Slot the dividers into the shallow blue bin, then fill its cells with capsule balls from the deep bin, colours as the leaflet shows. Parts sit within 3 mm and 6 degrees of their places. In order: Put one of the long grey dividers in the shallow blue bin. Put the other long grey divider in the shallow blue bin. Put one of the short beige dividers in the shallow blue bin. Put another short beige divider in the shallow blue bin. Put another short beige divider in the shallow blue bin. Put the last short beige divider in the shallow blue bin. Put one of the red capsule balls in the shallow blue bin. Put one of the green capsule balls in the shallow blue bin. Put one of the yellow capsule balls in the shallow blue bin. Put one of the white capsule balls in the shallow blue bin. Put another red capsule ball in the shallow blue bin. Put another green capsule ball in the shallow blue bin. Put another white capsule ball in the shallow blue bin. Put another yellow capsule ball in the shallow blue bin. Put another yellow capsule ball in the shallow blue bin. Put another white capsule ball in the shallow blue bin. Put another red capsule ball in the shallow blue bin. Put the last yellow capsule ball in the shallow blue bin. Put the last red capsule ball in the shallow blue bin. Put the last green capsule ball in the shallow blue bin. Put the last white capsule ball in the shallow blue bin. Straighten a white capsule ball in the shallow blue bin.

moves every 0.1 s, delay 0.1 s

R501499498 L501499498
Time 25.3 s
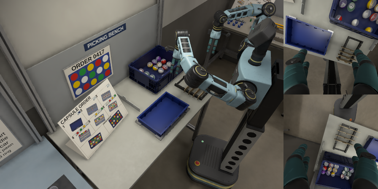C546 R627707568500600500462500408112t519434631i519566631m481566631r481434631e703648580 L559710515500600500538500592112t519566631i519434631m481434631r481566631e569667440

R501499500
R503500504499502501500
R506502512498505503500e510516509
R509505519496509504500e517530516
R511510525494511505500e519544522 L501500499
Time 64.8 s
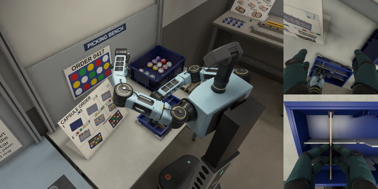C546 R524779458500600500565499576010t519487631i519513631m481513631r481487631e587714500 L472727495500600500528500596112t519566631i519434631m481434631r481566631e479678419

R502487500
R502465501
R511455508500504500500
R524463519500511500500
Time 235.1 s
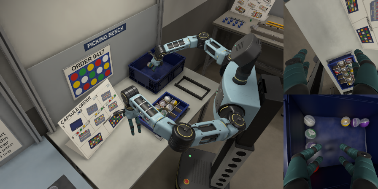C546 R525753568487591538568480571042t518471631i519529631m481529631r481471631e607691562 L488727415500600500460500592112t518566631i519434631m481434631r481566631e542678361

R493532567508500503500
R493533567508500503500
R493533567509500503500
R495527556508499503500
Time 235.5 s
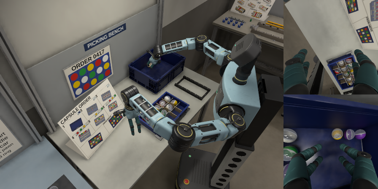C546 R522763590485588545568476569042t518471631i519529631m481529631r481471631e606696561 L488727415500600500460500592112t518566631i519434631m481434631r481566631e542678361

R498517535
R500507516
hold
hold
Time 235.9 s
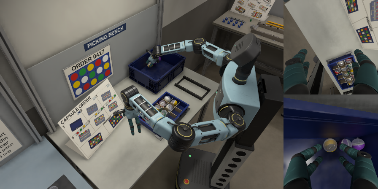C546 R521769601483585550568474568042t518471631i519529631m481529631r481471631e603700559 L488727415500600500460500592112t518566631i519434631m481434631r481566631e542678361

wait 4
R501499498
hold
hold
hold
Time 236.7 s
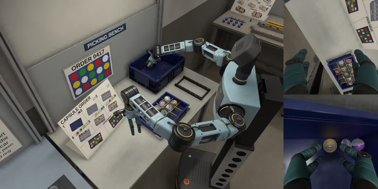C546 R521769601483585550568473568042t518471631i519529631m481529631r481471631e603700559 L488727415500600500460500592112t518566631i519434631m481434631r481566631e542678361

R498510505
R495520510
R494525513
R495522511
R498514507
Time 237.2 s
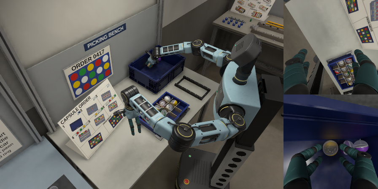C546 R520774604483585550568474568042t518471631i519529631m481529631r481471631e599703556 L488727415500600500460500592112t518566631i519434631m481434631r481566631e542678361

R500506503
hold
hold
hold
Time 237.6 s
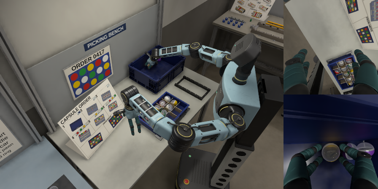C546 R519777606483585550568473568042t518471631i519529631m481529631r481471631e597705554 L488727415500600500460500592112t519566631i519434631m481434631r481566631e542678361

hold
Rt500511500i500489500m500489500r500511500
Rt500503499i500495499m500495499r500505499
Rt500503500i500496500m500496500r500504500
Rt500502500i500498500m500498500r500502500
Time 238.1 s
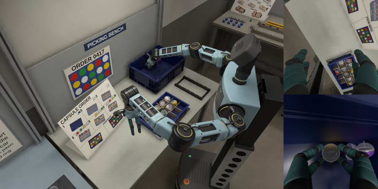C546 R519778606483585550568473568033t518475631i519525631m481525631r481476631e597705554 L488727415500600500460500592112t518566631i519434631m481434631r481566631e542678361

Rt500506499i500493498m500493498r500507498
Rt500508498i500490497m500490497r500510497
R502488495i500490497m500490497
R504467488
R508452476499501500500r500508498
